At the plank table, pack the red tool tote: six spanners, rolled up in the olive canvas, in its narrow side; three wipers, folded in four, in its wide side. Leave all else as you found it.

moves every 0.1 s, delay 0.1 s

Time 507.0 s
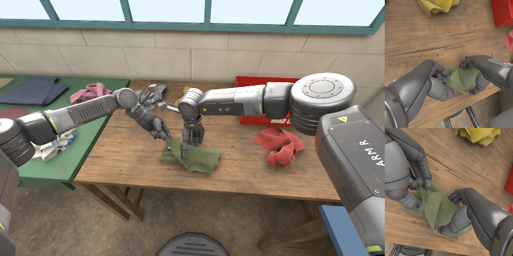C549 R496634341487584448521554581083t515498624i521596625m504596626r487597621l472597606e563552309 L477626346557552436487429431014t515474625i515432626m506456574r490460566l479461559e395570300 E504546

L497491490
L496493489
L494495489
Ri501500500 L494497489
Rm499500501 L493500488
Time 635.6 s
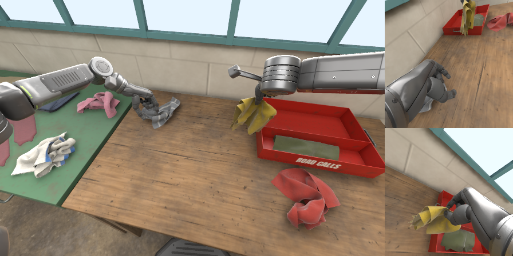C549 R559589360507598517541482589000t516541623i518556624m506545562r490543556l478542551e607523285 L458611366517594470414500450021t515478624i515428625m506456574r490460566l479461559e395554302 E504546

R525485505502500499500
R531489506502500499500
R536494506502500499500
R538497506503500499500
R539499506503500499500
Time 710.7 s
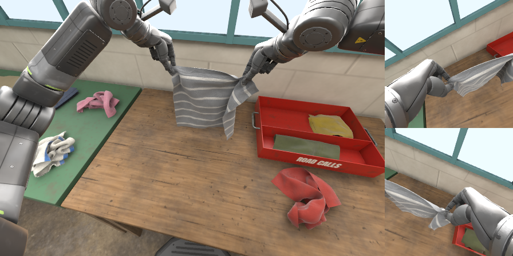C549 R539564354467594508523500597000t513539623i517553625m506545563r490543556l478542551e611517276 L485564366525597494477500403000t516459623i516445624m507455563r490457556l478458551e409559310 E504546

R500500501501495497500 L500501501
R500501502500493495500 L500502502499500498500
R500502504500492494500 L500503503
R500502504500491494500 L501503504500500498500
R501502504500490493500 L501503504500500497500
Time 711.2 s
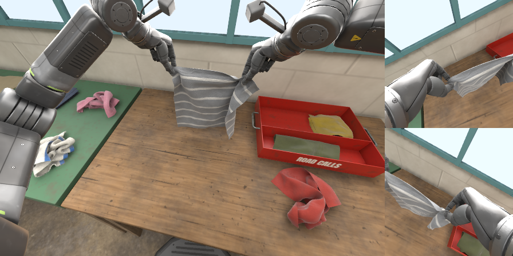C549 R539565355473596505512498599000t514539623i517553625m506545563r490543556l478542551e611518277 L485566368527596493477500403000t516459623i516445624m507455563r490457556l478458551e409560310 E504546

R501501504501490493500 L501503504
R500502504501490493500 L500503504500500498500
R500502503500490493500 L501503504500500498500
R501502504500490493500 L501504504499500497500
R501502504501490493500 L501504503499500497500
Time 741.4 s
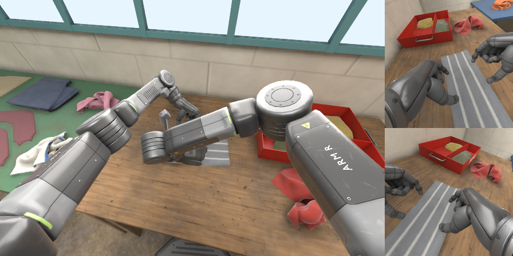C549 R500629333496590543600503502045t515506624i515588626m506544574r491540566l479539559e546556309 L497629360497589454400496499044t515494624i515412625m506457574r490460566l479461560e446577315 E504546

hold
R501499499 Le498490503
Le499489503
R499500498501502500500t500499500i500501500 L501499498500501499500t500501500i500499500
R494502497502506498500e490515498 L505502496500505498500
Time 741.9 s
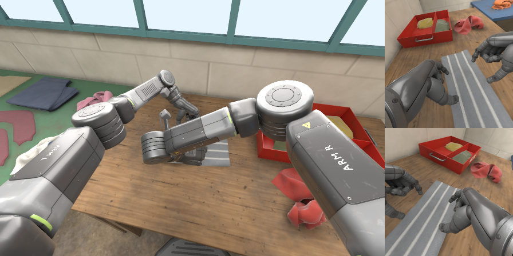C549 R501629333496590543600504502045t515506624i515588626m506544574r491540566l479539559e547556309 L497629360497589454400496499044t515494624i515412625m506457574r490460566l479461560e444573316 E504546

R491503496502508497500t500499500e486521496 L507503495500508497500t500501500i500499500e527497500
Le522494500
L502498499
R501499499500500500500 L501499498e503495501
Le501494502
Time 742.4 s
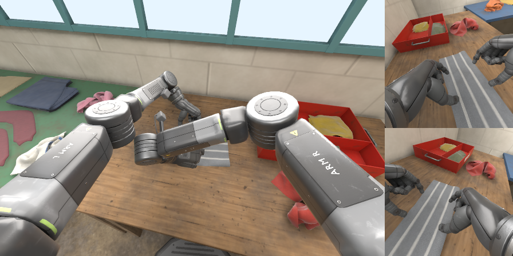C549 R498630332502589545600501494046t515505624i515589626m506544574r491540566l479539559e542561308 L499630360496589454400499506046t515495624i515411625m506457574r490460566l479461560e452571316 E504546

R500499499
Le503495501
hold
Le504494501
R500499499t500499500 Lt500501500i500499500
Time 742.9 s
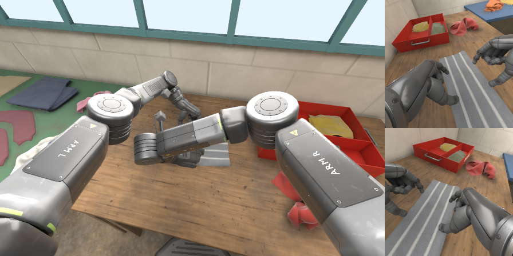C549 R498630332502589545600501494046t515505624i515589626m506544574r491540566l479539559e542561308 L499630360496589454400499506046t515495624i515411625m506457574r490460566l479461560e452568317 E504546

R498500499501502499500e497506498 L502500498500502499500
R497500498501503499500e495510498 L503500497500503498500e516508497
L503500496e507503499
R500500499500501500500 L500499498501501500500
hold
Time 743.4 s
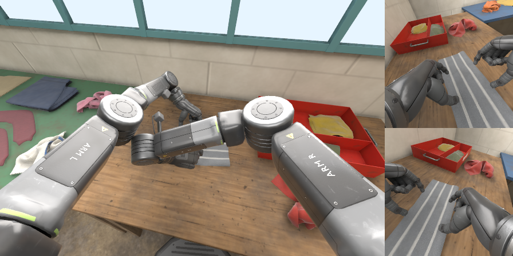C549 R497630332504589545600500492047t515504624i515589626m506544574r491540566l479539559e541564307 L500631359496589455400500509047t515496624i515411625m506457574r490460566l479461560e456569316 E504546

hold
hold
R501502499501500500500 L500502497
R501506500502500500500e501512498 L500506496502500500500
R501511501503500500500e501519497 L500510495504500500500e479497503
R501514501503500499500e501522496 L500511495505500499500e477500502
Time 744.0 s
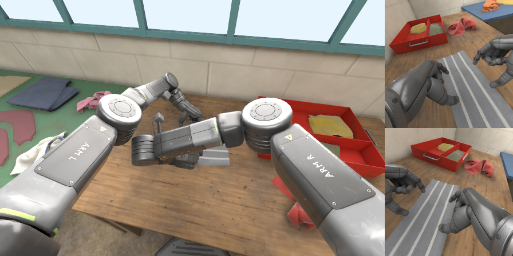C549 R497632332504589546600500491047t515504624i515589626m506544574r491540566l479539559e540566307 L499632359496590456400500509047t515496624i515411625m506457574r490460566l479461560e454568316 E504546

R500514501503500499500e500520496 L500513496505500499500e482504501
R500513500e499517496 L500513496504500499500
R501510499502500500500e500513497 L501510497
R501507499e501510497 L501506498
R502505499e501509497 L501505499501500500500
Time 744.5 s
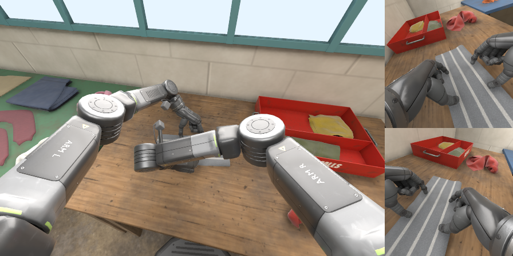C549 R497639333505587550600499491047t515504624i515589626m506544574r491540566l479539559e541575305 L499639358497592462400501509047t515496624i515411625m506457574r490460566l479461560e446569317 E504546

R501504500t500502500i500499500e501507498 L501504499t500498500i500502500e501508497
R501504499t500509500i500491500m500500499l500500499 L500503498t500494500i500506500l500500499e499508498
R500502499t501520499i501481499m500500497r500500497l501500497 L500502498t500498500i500502500l501500500e500506499
Rt501527497i502474497 Lt499492500i500507500l500500499
Rt499520497i501482497m500500497r500500497l501501497 Lt500484499i501514499m500500497r500500497l500500497
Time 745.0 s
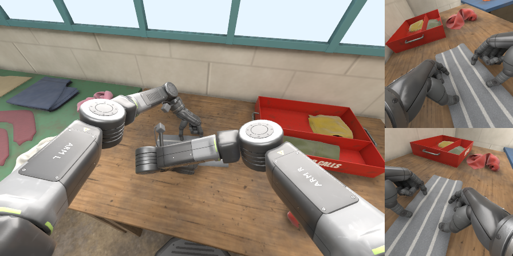C549 R497641333505586550600499491036t517511625i515581626m506544573r491540565l479539558e541578304 L499641358497593463400501509043t516494624i515415625m506457574r490460566l479461559e446571317 E504546

Rt499511498i501490498m500500497r500500497l501500498 Lt500486500i501512500l500500497
Ri500498500l500500498 Li501506500
Rt498496501i499504501m500500499r499500500l501500500 Lt498498500i500498500l501500500
Rt498486502i498515502m500500502r500500502l500500502 Lt497504500i499493500m500500502r500500502l500500502
Rt498479502i498521502m500500505r500499503 Lt497508500i499490500m500500503
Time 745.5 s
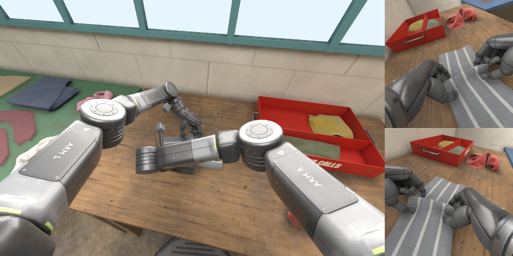C549 R497641333505586550600499491008t517530622i517563623m507544569r490540561l479539555e541578304 L499641358497593463400501509027t518483624i516426625m506457571r490460563l479461556e447571316 E504546

Rt498480502i499519502r500500502 Lt497508500i499492500
Rt498483501i500515501r500500502l500500502 Lt497508500i500495500r500500502l500500502
Rt498488500i500511500 Lt497507500i500498500
Rt497491499i499507499r500500502l500500502
Rt497500500i499501500 Lt497501500i500503500
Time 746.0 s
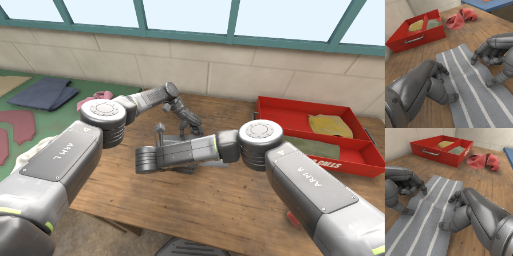C549 R497641333505586550600499491043t517508625i516587626m507544574r491540565l479539558e541578304 L500641358497593463400501509039t517490624i515415625m506457574r491460566l478461560e447571317 E504546

Rt498505500i500496500 Lt498493500i500506500r500500499l500500499
Ri500494500 Lt499483499i501514499m500500497r500500497l500500497e498506498
Ri500495500 Lt500475496i502521497l501500497
Rt498504500i499495500 Lt499480497i501516498m500500497r500500497
Rt498506500i500493500r500501500 Lt498490498i500507499m500500497r500500497l501499498
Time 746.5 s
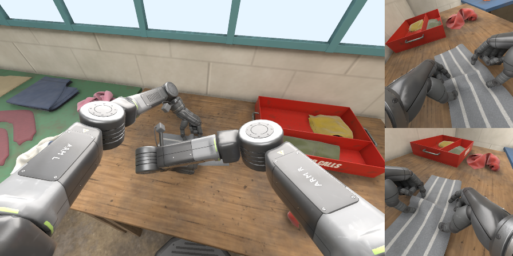C549 R497641333505586550600499491042t517508624i516586625m507544574r491540566l479539559e541578304 L500641358497593463400501509019t517477624i516430624m506457572r491460564l479461557e446573316 E504546

Rt499517499i501483499m500500497r500501498l500500498 Lt498498501m500500497l501500498
Rt500528496i502473496r500500497 Lt498501501i499499501m500500497r499500497l500500498
Rt500530494i502472494m500500497l501500497 Lt498502501i499498501l500500498
Rt499519496i501483496m500500497r500500497 Lt498506501i499495501m500500501r499500500l500499500
Rt498486503i498515503m500500502r500500502l500500502 L500500499t498513502i499490501m500501503r500500503l500500503
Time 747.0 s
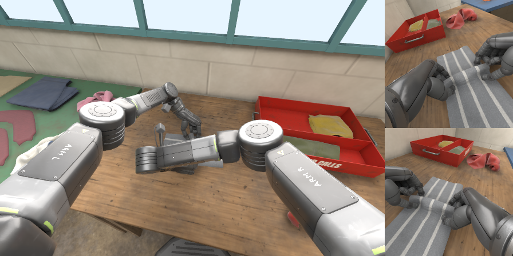C549 R497641333505586550600499491003t517533622i517559622m507544571r491540563l479539557e541578304 L500641358498593463400501509006t517468622i516436624m506457567r490460560l479460554e446573316 E504546

Rt497472504i497528504m500500502 Lt498517502i499486501m500502504r500500504
Rt497469503 Lt498516502i499488501m500501504l500500503
Rt497476500i499518501m500500502r499500502l500500501 Lt498514501i500492501m500499504r500500502l500500502
Rt497484499l500500501 Lt498511500i500498500m500498503r500500502
R500499500t497491499 L500499499t497510500r500500502
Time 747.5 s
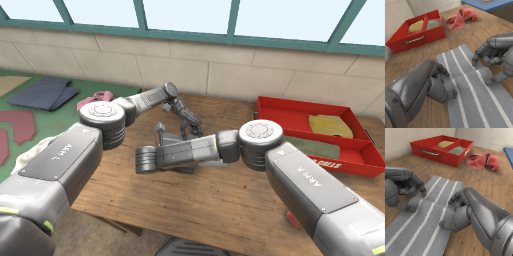C549 R497641334505586550600499491039t516509625i515582625m507544572r490540566l479539559e541578305 L500641358498593463400501509028t517482625i515420626m506458573r490460564l478460558e446573316 E504546

Rt497497500i500502500 Ll500501501
Rt498502500i499500500
Rt498505500i500498500 Lt497501499
Rt498506500i500494500 Ll501500500
R501500499t499508500i501494500 Lt498501500i500501500
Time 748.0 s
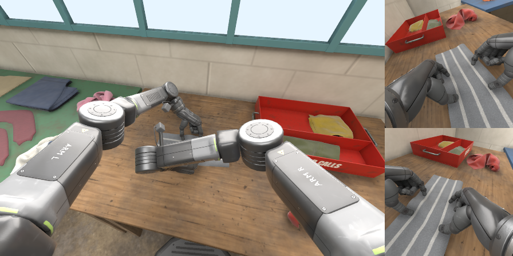C549 R497641333505586550600499491046t514504624i515586626m507544574r490540566l478539560e541578304 L500641358497593463400501509037t515491624i515421625m506456574r490460566l478461559e446572316 E504546

Rt499508500i500494500 Lt500489500i501510499m500500498r500500499l501500499
Rt499508500i500496500 Lt501480498i502519497m500500497r500500497l500500497
Rt499507500i500497500 L501500499t501477497i502520496m500500497l501500497
Rt499506500 Lt500504500i499490501m500500502r500500501l500500501
Rt499505500 Lt499514502m500500502l500500502
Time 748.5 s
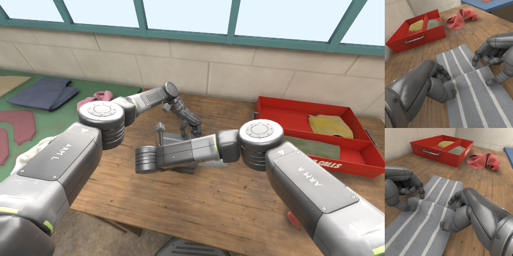C549 R497641333505586550600499491034t515512624i515579626m507544574r490540566l478539560e541578304 L500641358497593463400501509012t516474623i517438623m506456572r490460564l479461557e446573316 E504546

Lt499518502m500500502
R501500499t499503500 Lt499512501l500500501
Lt499508500i500499500
hold
Ri500500499 Lt498502500
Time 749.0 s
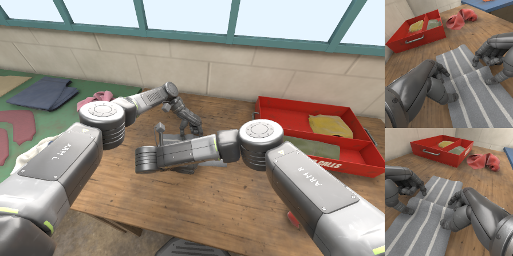C549 R497641333505586550600499491030t515516624i515578626m507544574r490540566l478539560e541578304 L500641358497593463400501509036t516489625i515421625m506457574r490460566l478461559e446573316 E504546

Rt498501499i500501499
Rt498501500 Lt498499500
Rt498500500i500501501
Ri500501501 Lt498498500
Rt498499500 Lt498497500
Lt498496500
Rt499501500i500499500 Lt498499500i500501500
Rt500505500i500493500 Lt499494500i500507500
Ri500495500 Lt499489500i500511500
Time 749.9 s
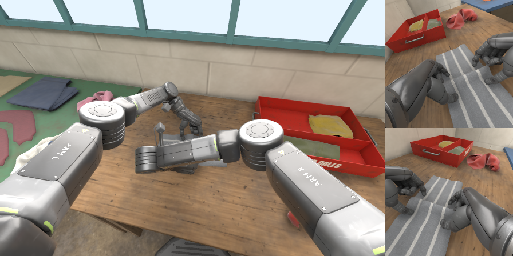C549 R497641333505586550600499491030t515516624i515579626m507544574r490540566l478539560e541578304 L500641358497593463400501509035t515489625i515421625m506457574r490460566l478461559e446572316 E504546

Ri500495500 Lt499489500i500505500
Rt500504500i500494500 Lt499489500i500505500
Rt499504500 Lt500493498i501509498
Rt499504500 Lt501483496i503521495m500500497r500500497l501499498
Rt499507499i500492498r500501499 Lt501474491i504528490
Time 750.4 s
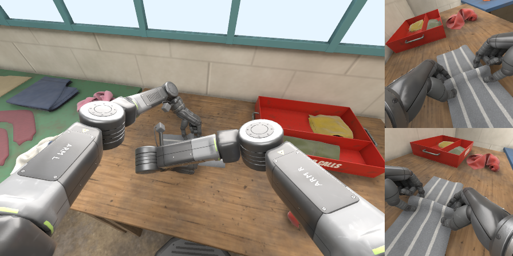C549 R497641333505586550600499491020t516522624i515570626m507544574r490540566l478539560e541578304 L500641358497593463400501509015t516476624i516435624m506457574r490460566l478461559e446572316 E504546

Rt500515497i502484496m500500498r500500498l501500498 Lt501479493i503520492
R501500499t500511497i501488497 Lt500489497i501508497
Rt500501500i500501500m499500500l500500499 Lt499500501i499495502m500500501r500500501l500501501
Rt499490502i498513503m500500502r500500501l500500501 Lt498510502i498484504m500500502r500500502l500500502
Rt499488502i499514502m500500502 Lt498512503i498482504m500500502r500500502l500500502
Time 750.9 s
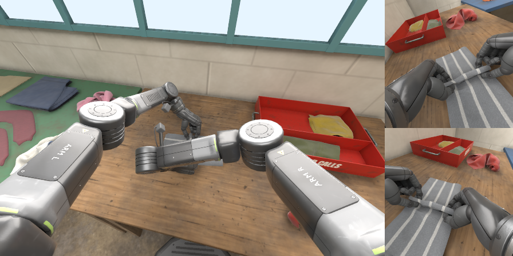C549 R497641333505586550600499491005t516532623i516560623m506544573r490540565l479539558e541578304 L500641358498593463400501509000t517465622i517445622m506457572r490460564l479461558e446573316 E504546

Rt499490501i499509501 Lt499511502i499486503m500500502r500500502l500500501
Rt499492501i500506501 Li499495501
Ri499503501 L500500499t499505500i500499500
Rt498495500i499503500 Li500501500
Rt498494500i499505500 Lt499506501i500498500
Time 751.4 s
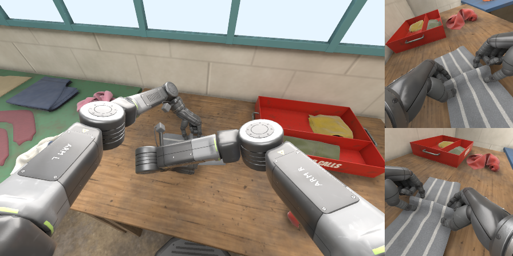C549 R497641333505586550600499491023t516520625i515572626m506544574r490540566l479539559e541578304 L500641358497593463400501509018t516476624i515430626m506457574r490460566l479461559e446573316 E504546

hold
Ri500504500 Lt499506501
Rt498496500i500504500 Lt498504500
R501501499t498495500i500505500 Lt498506500i500498500
hold
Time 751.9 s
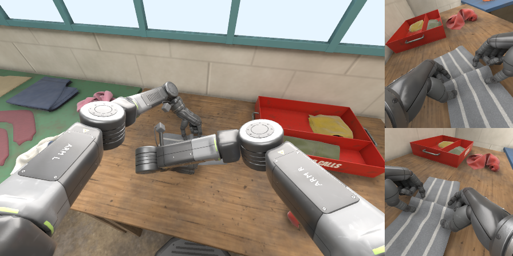C549 R497641333505586550600499491029t515516624i515578625m506544574r490540566l479539559e541578304 L500641358497593463400501509023t516480625i515428626m506457574r490460566l479461559e446573316 E504546

hold
Rt499501500i500498500 Lt498503500
Rt500510499i501491499m500500499r500501499l500500499
Rt501518497i502483497m500500497r500500497l501500497
Rt501520496i502481496 Lt498502500
Rt500512498i501489498m500500497r500500498 Lt497503500i500498500
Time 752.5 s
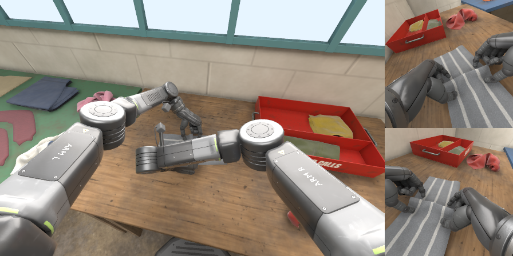C549 R497641333505586550600499491020t516523623i516571624m506544573r490540565l479539558e541578304 L500641358497593463400501509026t516482624i515426626m506457574r490460566l479461559e446573316 E504546

Rt499502500i499499500m500500499
Rt499490503i499510503m500500501r500500501l500500501 L500501499
Rt499482503i499517503m500499503r500500502l500500502
Rt499482502i499516502r500500502
Rt499484501i499513501m500500502r500500502l500500502
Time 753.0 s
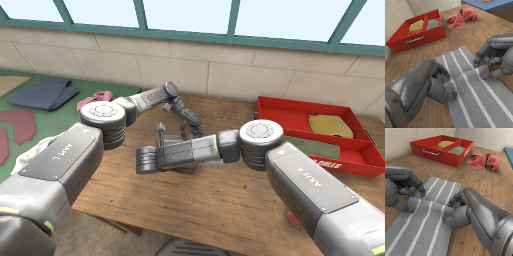C549 R497641333505586550600499491015t516526624i516570625m507543572r490540564l479539557e541578304 L500641358497593463400501509028t515483624i515424626m506457574r490460566l479461559e447573316 E504546

Rt498488500i499509500
Rt498491500
Li500499500
Rt497493500i499505500 Lt497504500i500498500
R500501500
Lt497504500
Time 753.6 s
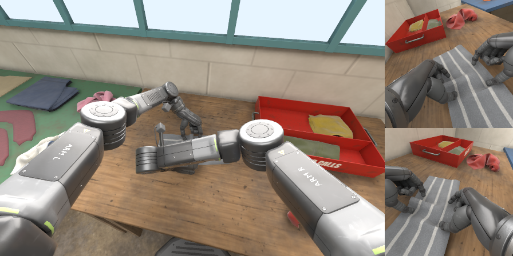C549 R497641333505586550600499491040t516509624i515584625m507543574r490540566l479539559e541578304 L500641358497593463400501509029t515484624i515423626m506457574r490460566l479461559e447573316 E504546

Rt499501500i500499500 Lt497504500
Rt500513499i501487499m500500498r500501498l500500499 L499501499
Rt501524497i502476497m500500497r500500497l501500497
Rt501529495i503472495m500500497r500500497
R501501499t500519496i502483496m500500497r500500498 Lt497504500i500499500
Rt499505499i500497499m500500499 Lt497506500i500498500
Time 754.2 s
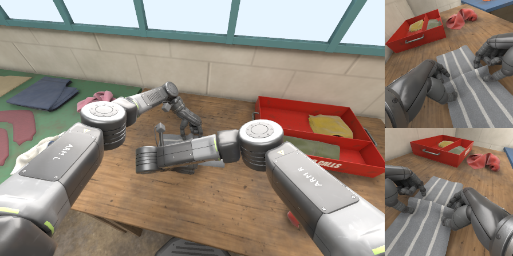C549 R497641333505586550600499491009t517530622i517563623m507543571r490540563l479539557e541578304 L500641358497593463400501509030t515485624i515422626m506457574r490460566l479461559e447573316 E504546

Rt499486503i498514503m500500502r500500501l500500501
R501499499t499474504i498525504r500500502l500500502
Rt498474503i498523503
Rt498477501i499519501m500500503r500500502l500500502
Rt497484500i499513500r500500502
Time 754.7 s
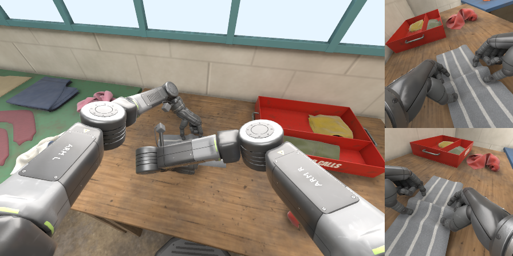C549 R497641333505586550600499491029t517517624i516578625m507543572r490540564l479539558e541578304 L500641358497593463400501509034t514488624i515420626m506457574r490460566l479461559e447573316 E504546

Rt497488499
Lt498502500
Rt498501500i500499500
Rt499515500i501488500m500500498r500500498l500500499
Rt500527498i501477499m500500497r500500497l500500497 Lt498501500
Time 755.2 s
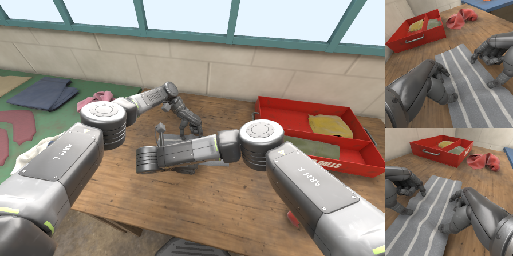C549 R497641333505586550600499491048t516503624i515590625m507543574r490540566l479539559e541578305 L500641358497593463400501509034t514488624i515420626m506457574r490460566l479461559e447573316 E504546

Rt501532495i502471496m500500497r500500497l501500497 Li500499500
Rt500523495m500500497r500500497
Rt500511498i501490498m500500497r500500497l501501498
Rt499497502i499504502m500500497r500500497l501501498
Rt498492503i498508503l500500498 Lt499500500i500501500
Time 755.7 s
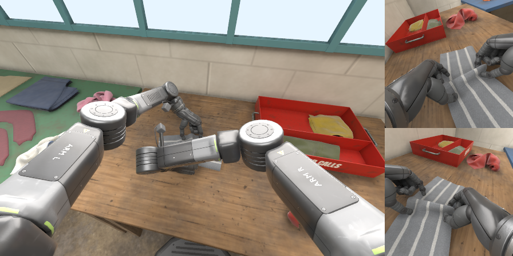C549 R497641333505586550600499491000t517537620i517559622m507543570r490540562l479539556e541578304 L500641358497593463400501509034t515488624i515420626m506457574r490460566l479461559e447573316 E504546

Rt498487503i498512502m500500501r500500501l501500501 Lt501490499i501510499m500500499r500499499l500500499
Rt498481503i498517502m500500502r500501504l501499502 Lt501481498i501519497m500500497r500500497l500500497
Rt499480501i499518501r500500504l500498503 Lt501476496i502522495l501500497
Rt498481501i499515501m500500505l500499502 Lt500485498i501512498m500500497r500500497
Rt498485500i500511500r499500502l500500502 L501500499t500495499i500503500m500500497r500500497l501499498
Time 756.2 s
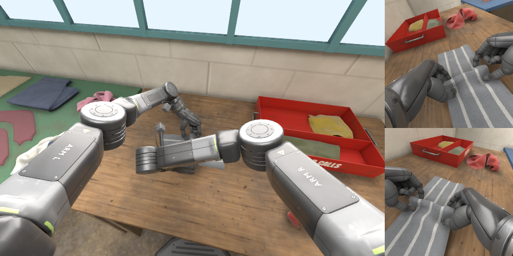C549 R497641333505586550600499491025t517520624i515576625m507543570r491540563l480539557e541578304 L499641358497593463400501509010t516472623i516437623m507457571r490460564l479461557e447573316 E504546

Rt498489500i500508500 Lt499502501i499497502m500500497r500500497l501499498
Rt498492499r500500502l500500501 Lt499504502i499497502m500500497r500500497l500500498
Rt498501500i500498500l500500501 Li499497501l500500498
Rt499509500i500493500m500500499r500501500 Lt499507502i499494501m500500501r500500501l500500501
Rt500521498i501483499m500500497r500500497l500501498 Lt499512501i499489501l500501504
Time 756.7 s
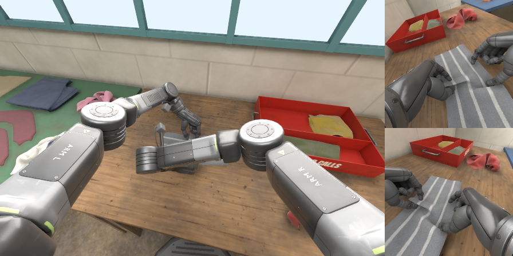C549 R497641333505586550600499491041t517508624i516586626m507543574r490540566l479538559e541578304 L500641358498593463400501509005t516467623i516438624m507456567r490460560l479460554e447573316 E504546

Rt500530495i502474496l501500497 Lt499515501i500487501m500502504r499499505l500501503
Rt500528493i502474494m500500497r500500497l501500497 Lt499514501i500489501m500502504r500500504
Rt500515497i501486497m500500497r500500497l501501498 Lt498512501i500493500m500499505r500499503l500500502
Rt499502501i499499501m500500497r500500497l501500498 Lt498510501i500495500r500500502
Rt499496503i499504502m500500497r500500497l500500498 Lt497508501
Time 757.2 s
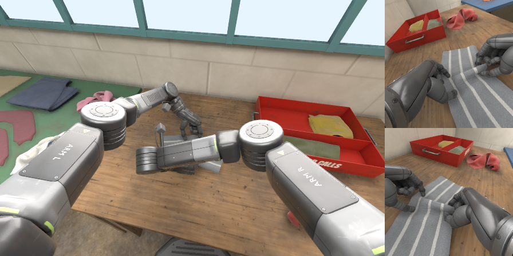C549 R497641333505586550600499491000t517540619i518557621m507543570r490540562l479539556e541578304 L500641358498593463400501509025t517481624i515423625m507458572r490460565l478461557e447573316 E504546

Rt499496502i499504501l500500498 Lt498500500i499500500l500500501
Rt499491502i499508502m500500501r500500501l500500501 Lt499488499i500510499m500500499r500500499
Rt499483502i499514502m500499503l500500504 Lt500477496i502520497m500500497r500500497l501500498
Rt499480502i499516502m500498504r499501505l500499503 Lt501470492i503526493
Rt499482501i499514501m499501505r500500505 Lt500479494i502518495m500500497r500500497l501499497
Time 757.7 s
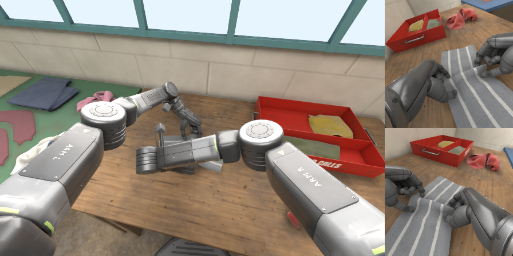C549 R497641333505586550600499491008t516531623i516566624m507543569r491540561l479539555e541578304 L500641358497593463400501509016t517475624i516431624m507456573r490460565l478461559e447573316 E504546

Rt498486501i499511501r500501503l500500502 Lt500494499i500504500m500500497r500500497l501499497
Rt498489500i499508500r500500502 Lt499502502i499497502m500500497
Rt498492500i499506500m500500501 Lt499504502i499496502m500500497r500500497l500500498
Rt498501500i499501500l500500501 Lt499504502
Rt499514499i500489499m500500499r500500499 Lt499507502i499494502m500500501r500500501l500500501
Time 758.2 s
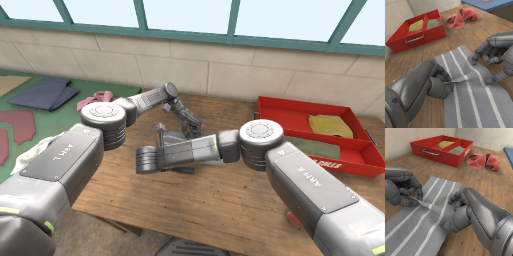C549 R497641333505586550600499491035t516512624i515581625m506544574r490540566l479539559e541578304 L500641358498593463400501509000t516461621i516441623m507456568r490460560l479460554e447573316 E504546

Rt501526497i502478497m500500497r500500497l501501498 Lt499513503i499490502m499499503r500501503l500501504
Rt501532492i503471493 Lt499516503i499489502m499499504r500500506l500501503
Rt501523494m500500497r500500497l501501497 Lt499515502i500491501m500499503r500499504
Rt499507499i500494499m500500497r500500497l501500498 Lt498513501i499493501m500500502r500499503l500500502
Rt499494503i499506503m500500497r500500497l500500498 Lt498511500i500496500m500500502
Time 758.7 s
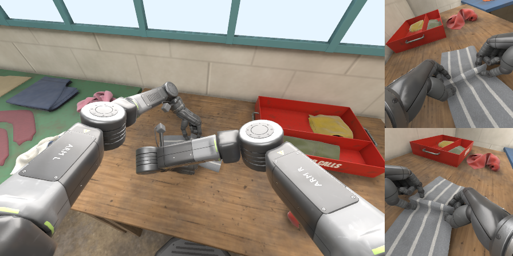C549 R497641333505586550600499491000t517540619i517556621m506544571r490540563l479540557e541578304 L500641358498593463400501509017t517474624i515429625m506455571r490460565l478461557e447573316 E504546

Rt498491503i498508503m500500497r500500497l500500498 Lt497509500i499500500
Rt499493502 Lt497504500i500502499m500501502l501500501
Rt499492502i499507502m500500501r500500501l500500501 Lt499493500i501507499m500501501
Rt499489502i499508502m500501503l500499504 Lt500482497i502516497m500501498r500500497l500500498
Rt499488502i499509502m500501504r500501505l500499503 Lt501472493i503524493m500500497l500500497
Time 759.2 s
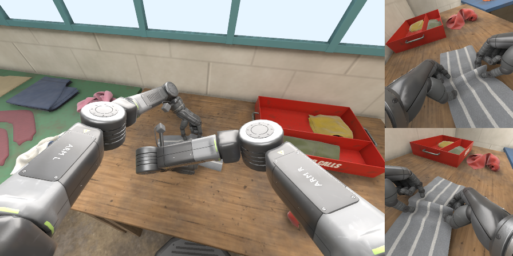C549 R497641333505586550600499491006t516533623i516563624m506544568r490540560l479540554e541578304 L500641358497593463400501509023t516480624i515429625m506456574r490460566l479461559e447573316 E504546

Rt499489501i499509501m500501504 Lt501475492i502521493m500500497
Rt498491501i499508501m500500502l500500502 Lt501490498i501507498m500500497r500500497l501499498
Rt498493500i499507500m500500502r500500502 Lt500498501i500500501m500500497l501499498
Rt498494500 Lt500501501i500498501m500500497r500500497l501499498
Rt499501500i500499500m500499502r500499501 Lt499502501i499498501
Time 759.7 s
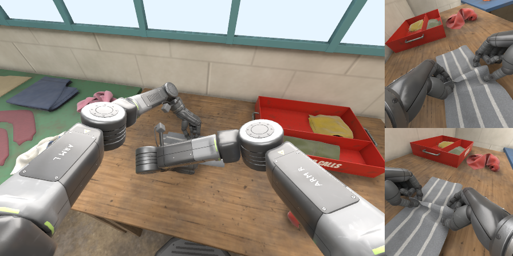C549 R497641333505586550600499491022t516521624i515572626m506544572r490541565l478539559e541578304 L500641358497593463400501509000t516461621i517444622m506456569r491460561l479460555e447573316 E504546

Rt499509499i500492499m500499500r500500499 Lt499506501i499496501m500500501r500500501l500500501
Rt500515498i501485498m500500497r500500497l501501498 Lt499511502i499491502m500499503r499499503l500502503
Rt500521495i502479495m500500497 Lt499513502i499490502m500499504r499500504l501502503
Rt501519495i503482495m500500497r500500497l501501497 Lt499512502m500499503r500500502l500501503
Rt500510497i501491497m500500497r500500497 Lt498510502i499494501m500500502r500500502
